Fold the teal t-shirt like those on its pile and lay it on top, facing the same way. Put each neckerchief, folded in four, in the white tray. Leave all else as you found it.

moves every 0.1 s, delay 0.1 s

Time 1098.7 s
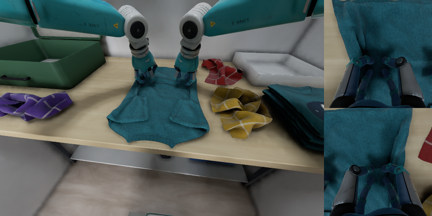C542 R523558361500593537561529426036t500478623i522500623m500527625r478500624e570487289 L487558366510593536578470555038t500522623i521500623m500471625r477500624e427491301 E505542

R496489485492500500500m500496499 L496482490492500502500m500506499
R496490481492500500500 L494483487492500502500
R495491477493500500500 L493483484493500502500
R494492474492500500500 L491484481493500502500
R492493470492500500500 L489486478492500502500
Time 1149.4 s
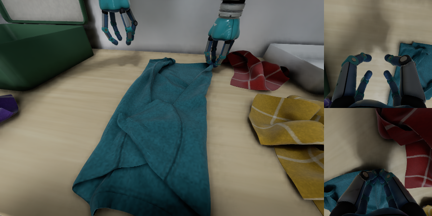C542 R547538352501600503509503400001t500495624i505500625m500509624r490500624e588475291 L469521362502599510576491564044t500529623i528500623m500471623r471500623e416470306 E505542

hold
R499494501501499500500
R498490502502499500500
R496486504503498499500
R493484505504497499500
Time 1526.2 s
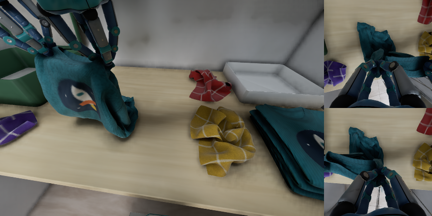C542 R474516305497594533563527428002t500495625i510500626m500510626r494500625e545444287 L440516316526594522581466548004t500509624i508500625m500492626r490500624e364471268 E505542

R500499499501500500500 L500498500500500500500
hold
R500499499500500500500 L500499499
hold
hold
hold
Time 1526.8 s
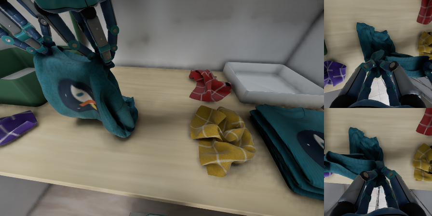C542 R474516304497594533563527428002t500495625i510500626m500510626r494500625e545445287 L440516316526594523581466547004t500509624i508500625m500492626r490500624e363471268 E505542

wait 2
R500498499
R500496499 L500496500
R500490499e501494500 L500490499e500496500
R500484499e501488501 L500484499e500491499
R500480499e501483501 L500480499e500485499
R500476499e501480500 L500476499e500482500
R500474499e502479500 L500473499e500482500
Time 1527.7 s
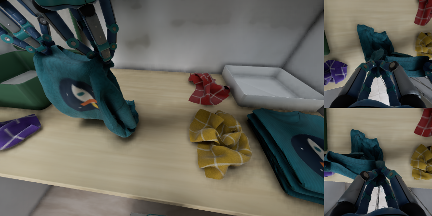C542 R474516304497594533563527428002t500495625i510500626m500510626r494500625e545446287 L440516316526594523581466547004t500509624i508500625m500492626r490500624e364472268 E505542

R501474499e501479500 L500474499e500481500
R501477499e501480500 L500477499e500481500
R500478499e501481500 L500478499e500482500
R500480499e500482500 L500480499e500483500
R500481499e500483500 L500481500e500484499
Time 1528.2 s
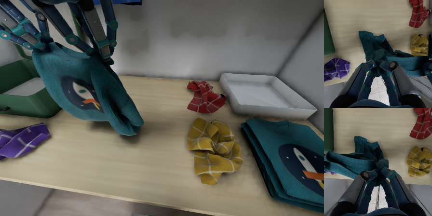C542 R474514304497594533563527428002t500495624i510500626m500510626r494500625e546446287 L440514316526594523581466547004t500509624i508500625m500492626r490500624e364473268 E505542

R500480499e500482500 L500480499e500483499
R500478499e500481500 L500479499e500482499
R500478499e500481500 L500478499e500482500
R500480499e500482500 L500480499e500483500
R500481499e500483500 L500481499e500484500
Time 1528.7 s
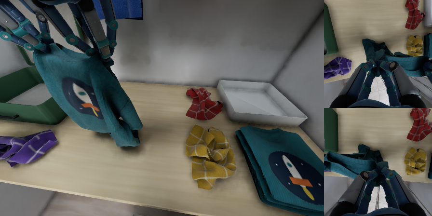C542 R474515304497594533563527428002t500495624i510500626m500510626r494500625e546446287 L440514316526594523581466547004t500509624i508500625m500492626r490500624e364474268 E505542

R500481499e501484501 L500481499e500484500
R500479499e501482501 L500479499e500482500
R500478499e500480500 L500477500e500481500
R500479499e500481500 L499478499e500482500
R500483499e501485501 L499483499e500486499
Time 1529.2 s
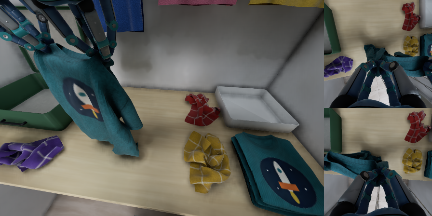C542 R474515304497594533563527428002t500495624i510500626m500510626r494500625e546447287 L440514316526594523581466547004t500509624i508500625m500492626r490500624e364475268 E505542

R500488499e500489501 L500489499e500489499
Le501495500
hold
hold
hold
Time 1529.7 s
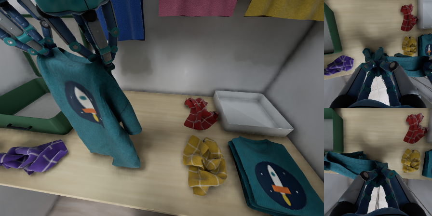C542 R474517304497594533563527428002t500495624i510500626m500510626r494500625e546449287 L440517316526594523581466547004t500509624i508500625m500492626r490500624e364477268 E505542

hold
hold
hold
hold
hold
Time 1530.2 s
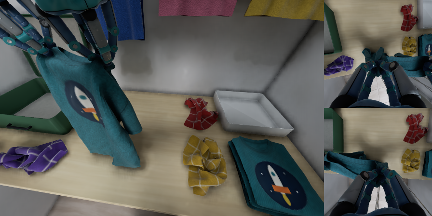C542 R474517304497594533563527428002t500495624i510500626m500510626r494500625e546449287 L440517316526594523581466547004t500509624i508500625m500492626r490500624e364477268 E505542

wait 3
R501494500501499500500 L500494500
R501490502 L500490501501499499500
R501485504502498500500 L500485502502498499500
R502482505502498499500 L501481503503498499500
R503479507503497499500 L501479504503497499500
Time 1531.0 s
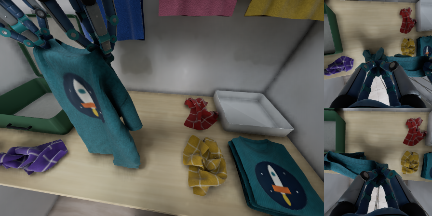C542 R474512306497593535565529430002t500495624i510500626m500510626r494500625e547447287 L440512318527593525580464548004t500509624i508500625m500492626r490500624e364476268 E505542

R503478509503497499500 L501479505503497499500
R503479511503497499500 L501479507503497499500
R503481512503497499500 L501481508503497499500
R503483512503497499500 L502484509503497499500
R503485512503497499500 L502486509503497499500
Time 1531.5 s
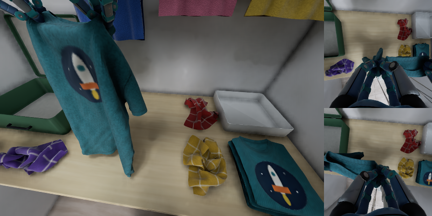C542 R476502312496592540569531435002t500495624i510500626m500510626r494500625e549441286 L441502322527591532576460550004t500509624i508500625m500492626r490500624e365472270 E505542

R504487513503497499500 L502487510503497500500
R504489514503497500500 L502489511503497500500
R504490516504497500500 L503490512503497499500
R505491517504497499500 L504490514503497499500
R505491519503498499500 L504490516504498500500
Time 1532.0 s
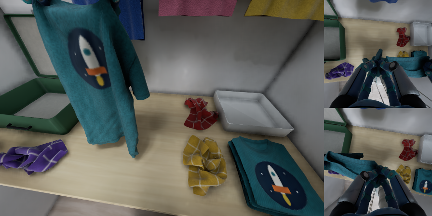C542 R478496321495589545573534441001t500495624i510500626m500509626r494500625e552439286 L443496328526589538573456552004t500509624i508500625m500492626r490500624e368471274 E505542

R505491520503498499500 L504491516504498500500
R506492520503497499500 L504492517503497499500
R505492520503497500500 L504493517503497499500
R505493521504498500500 L504494518504498499500
R505495521504498499500 L505495518504498499500
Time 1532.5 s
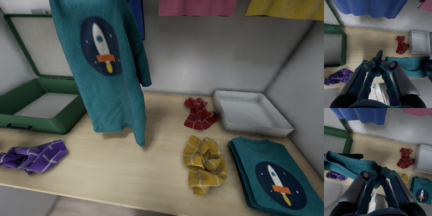C542 R481492333494586550576537446001t500495624i510500626m500509626r494500625e554439286 L445492339525586545570452552004t500509624i508500625m500492626r490500624e373471279 E505542

R505496520503497499500 L504495518503497500500
R505497520503497499500 L504496518503497500500
R506497520503498500500 L504498518503498500500
R504498519503498500500 L504498517503498499500
R504498519503498500500 L504498517503498499500
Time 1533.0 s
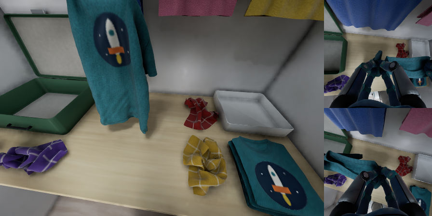C542 R484491345492584554578539452001t500495624i510500626m500509626r494500625e554441287 L448491349524583550568449553004t500509624i508500625m500492626r490500624e378472284 E505542

R504499519503498500500 L504499517503498500500
R505499520503498499500 L504499517503498500500
R505499520503498499500 L504499518503498500500
R504499520503498500500 L503499518503498500500
R504499520503498500500 L503499517503498500500
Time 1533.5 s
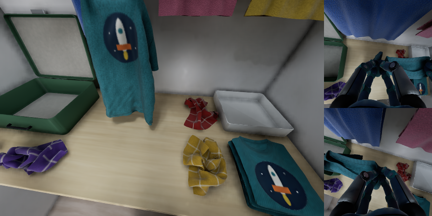C542 R486492357491581558580540456001t500495624i510500626m500509626r494500625e553444288 L450492360522580555566446552004t500509624i508500625m500492626r490500624e383473289 E505542

R504499518503499500500 L503499516503498499500
R503499516503499500500 L503499514503499499500
R503499512 L502499511502499500500
R502499507501499500500 L502499507
R502499503501499500500m500456458 L501498503
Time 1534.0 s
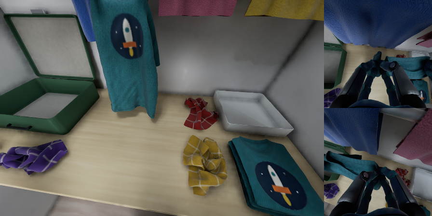C542 R488492366490578561581542460001t500495624i510500626m500509626r494500625e550448288 L452492368521578559564443552004t500509624i508500625m500492626r490500624e388474292 E505542

L500498500
R500498499
hold
hold
hold
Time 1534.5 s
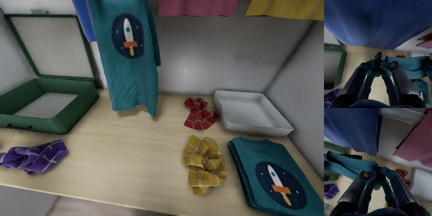C542 R488492367489578562582542460001t500495624i510500626m500509626r494500625e550448288 L452492369521578559564443551004t500509624i508500625m500492626r490500624e389474292 E505542

Ri457500459
hold
hold
hold
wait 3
R500501497 L500500497
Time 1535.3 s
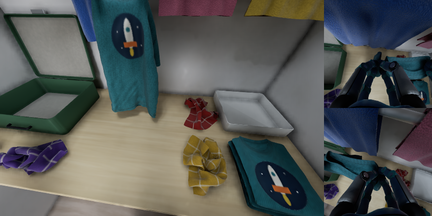C542 R488492367489578562582542460001t500495624i510500626m500509626r494500625e550448288 L452492369521578559564443552004t500509624i508500625m500492626r490500624e389474292 E505542

R500503495 L500503494501499500500
R501506493500499499500 L500506491
R502508491 L501508489500499500500
R501510489500498500500 L501510488500498500500
R502510488 L501510487500498500500
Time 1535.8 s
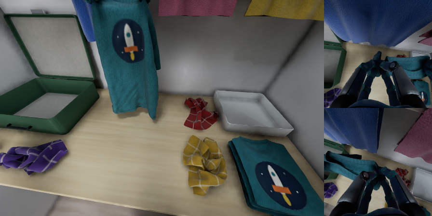C542 R488496364489578562582542461001t500495624i510500626m500509626r494500625e553448289 L452496365521577560563443552004t500509624i508500625m500492626r490500624e387476291 E505542

R502511488500498500500 L501511487
R501511488 L501512486500499500500
R501511488 L501512486499499500500
R501511488499499500500 L501511487499499500500
R502511488 L501511487499499500500
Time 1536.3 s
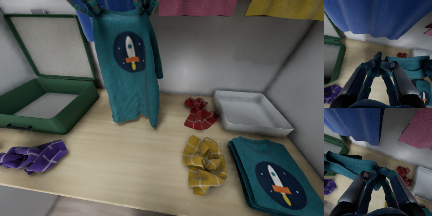C542 R489503358487578561583542463001t500495624i510500626m500509626r494500625e558449290 L453503359519578560562443554004t500509624i508500625m500492626r490500624e384479289 E505542

R502511488499499500500 L502512487499499500500
R502512488 L501511487499499500500
R502512488498500500500 L501512487498499500500
R501512488 L501511487
R502512487499499500500 L502512487499500500500
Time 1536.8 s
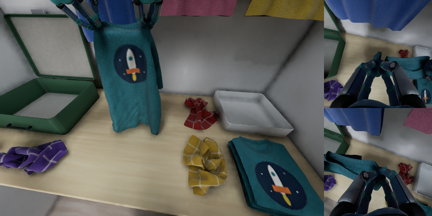C542 R490510352487580559583541463001t500495624i510500626m500509626r494500625e561451290 L454510352518579558561444556004t500509624i508500625m500492626r490500624e382483286 E505542

R502511487499499499500 L501512487499499500500
R502511488499499499500 L502512487499499500500
R501512487499499500500 L501512487
R501512487499499500500 L501511487499500500500
R501512488499499500500 L501511487498499500500
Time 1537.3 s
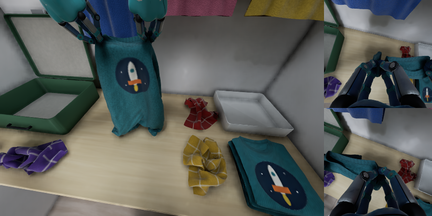C542 R490517345486581557584540464001t500495624i510500626m500509626r494500625e564454291 L454517345518580557561445557004t500509624i508500625m500492626r490500624e381487284 E505542

R502512488498500500500 L501512487
R502511487 L501512487499499500500
R501511487499499500500 L501512487
R501512487499499500500 L501512487498500500500
R501512488499500500500 L501512487
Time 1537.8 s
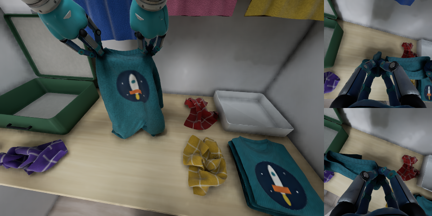C542 R491525339485582555584540463001t500495624i510500626m500509626r494500625e565457291 L455525339517581555560447560004t500509624i508500625m500492626r490500624e380491282 E505542

R501512487498500500500 L501511487499500500500
R501512487 L500512487499500500500
R501511487499500499500 L500511487498500500500
R501512487498500499500 L501511487
R501512487 L501512487499500500500
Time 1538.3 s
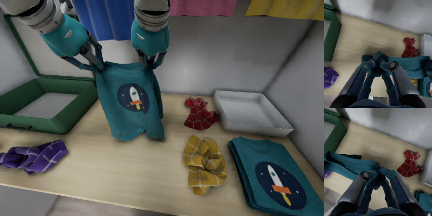C542 R491532332486584553584538462001t500495624i510500626m500509626r494500625e566460292 L455532332517583553560449561004t500509624i508500625m500492626r490500624e379495279 E505542

R501512487499499500500 L501512487498500500500
R500511487498500500500 L500512487
R500511487498500500500e499504500 L500512487499500500500
R501512487 L500512487499500500500
R501512487499500500500 L501511487498499500500
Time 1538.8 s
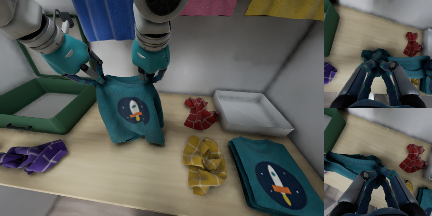C542 R492539326486585550584537461001t500495624i510500626m500509626r494500625e566464292 L456539325517584551560450562004t500509624i508500625m500492626r490500624e378499276 E505542

R501512487498500500500 L501511487
R501511487 L501512487499500500500
R501512487499500500500 L500512487499500500500
R500512487498500500500 L500512487498500500500
R500510488 L500510488
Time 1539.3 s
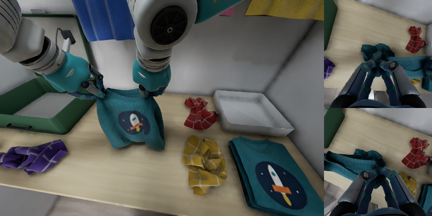C542 R492547319486586548584536460001t500495624i510500626m500509626r494500625e565468292 L456546319517586548560452564003t500509624i508500625m500492626r490500624e378503273 E505542

R501509489 L500509489499500500500
R501507491499499500500 L500507492499500500500
R500504493 L500504494
R500502496 L499502496
hold
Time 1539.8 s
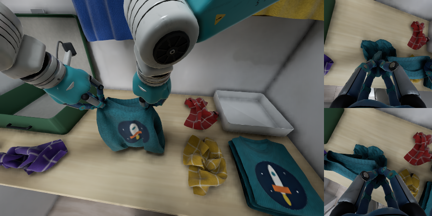C542 R492551314485587547584536460001t500495624i510500626m500509626r494500625e565472292 L456551314517587547560453565003t500509624i508500625m500492626r490500624e377506270 E505542

hold
L500498500
hold
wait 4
B493500500
B478500500
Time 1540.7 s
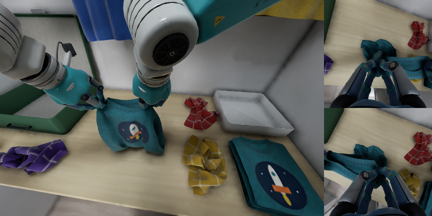C542 R492551314485587546584536460001t500495624i510500626m500509626r494500625e565472292 L456551314517587547560453565003t500509624i508500625m500492626r490500624e377506270 E505542

B465500500
B460500500
B463500500
B473500500
hold
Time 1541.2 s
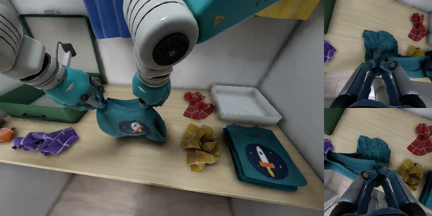C541 R492551315485587547584536460001t500495624i510500626m500509626r494500625e565472295 L456551315517586547560453564004t500509624i508500625m500492626r490500624e377506273 E505542

hold
hold
hold
hold
hold
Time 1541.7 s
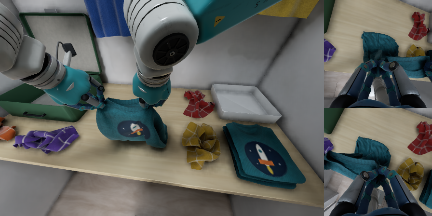C542 R492551315485587547584536460001t500495624i510500626m500509626r494500625e565472292 L456551314517587547560453565003t500509624i508500625m500492626r490500624e377506270 E505542

hold
hold
hold
hold
hold
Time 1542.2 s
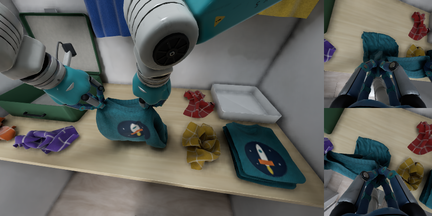C542 R492551314485587547584536460001t500495624i510500626m500509626r494500625e565472292 L456551314517587547560453565003t500509624i508500625m500492626r490500624e377506270 E505542

R500501500e502507500 L500501500e501505498
R500507500e506520499 L500507500e502515495
R500514499e507532498 L500514499e502525494
R501520498e507538498 L500520498e502531493
R500524499e506540497 L500524499e503532493
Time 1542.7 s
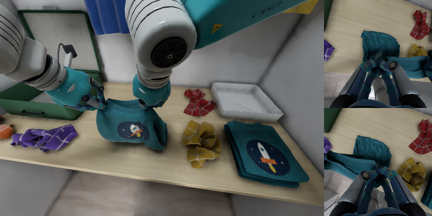C542 R492552314485587546584536460001t500495624i510500626m500509626r494500625e567475291 L456552314517587547560453565003t500509624i508500625m500492626r490500624e378508268 E505542

R500522500e504535497 L500523499e502529494
R500518499e503528498 L500518499e501525497
R500518499e503528499 L500518499e501525497
R500520499e503529498 L500519499e502525497
R500519499e502528498 L500519500e501524497
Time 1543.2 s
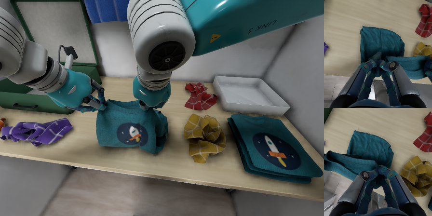C542 R492553314485587546584536460001t500495624i510500626m500509626r494500625e569482290 L456553314517587547560453565004t500509624i508500625m500492626r490500624e379512265 E505542

R500518499e502528498 L500519499e501524497
R500518499e503529498 L500518499e502525497
R500514499e503526498 L500514499e502524498
R500508499e503520499 L499507499e501518499
Re502511499 Le501509499
